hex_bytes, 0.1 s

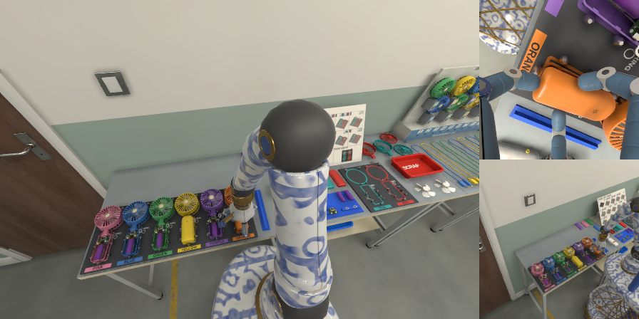R 7 696 327, -1 100 0, -20 0 98, 48, tips 0 -31 134, 28 15 133, -28 16 133. Base. Camera 730, 0 72 70, 100 0 0

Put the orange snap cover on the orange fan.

7FC7FF810800800800B0080080080082680080D7D080680F800800800
